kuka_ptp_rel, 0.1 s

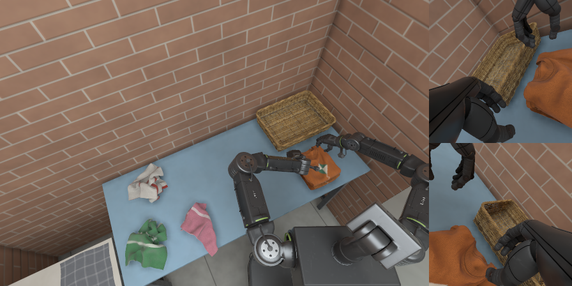R joints 89 45 -107 85 97 -31 -9, 610 -167 167, 5 6 -100, 71 70 8, 28, tips 13 19 104, 18 59 105, 3 60 105, -10 60 102, -23 62 92. L joints 94 17 -114 103 44 -66 99, 537 -13 167, 7 -1 -100, -99 9 -7, 28, tips 13 -19 104, 17 -60 105, 3 -60 105, -10 -60 102, -23 -62 92. Torso joints 777. Base. Camera -48 319 1328, 52 6 -85, 0 -100 -7

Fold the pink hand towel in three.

R: PTP_REL {A1 -0.04, A2 -0.01, A3 0.03, A4 -0.07, A5 0.07, A6 -0.01, A7 -0.10}
R: GRIP(28.5)
L: PTP_REL {A1 -0.01, A2 -0.04, A3 0.00, A4 -0.07, A5 0.03, A6 0.02, A7 -0.03}
SET_base({forward -13.2, left 19.5, turn_left 0.14})
